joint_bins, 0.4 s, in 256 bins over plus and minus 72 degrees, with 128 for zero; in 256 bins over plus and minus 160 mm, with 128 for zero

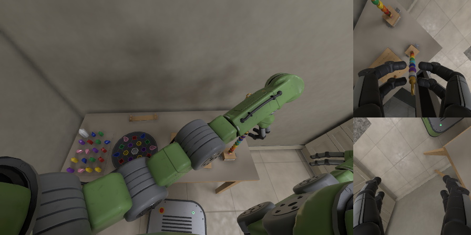R joints 63 4 81 22 128 137 6, 300 -634 219, 0 0 -100, 51 86 0, 126, tips 18 -74 147, 18 74 147, -18 74 147, -18 -74 147. L joints -54 51 40 13 47 -130 145, 436 -294 276, 0 0 -100, -72 -70 0, 21, tips 18 19 130, 18 -18 131, -18 -18 130, -18 19 130. Torso joints 774. Base. Camera 106 0 811, 58 4 -81, 6 -100 0

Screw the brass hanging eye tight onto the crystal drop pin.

128 128 128 127 128 128 128 255 128 128 128 128 128 128 128 128 128 128 128 128 129 128 128 128 129 127 144 42 128 128 128 128 128 128 128 128 128 128 128 128 126 128 128 128
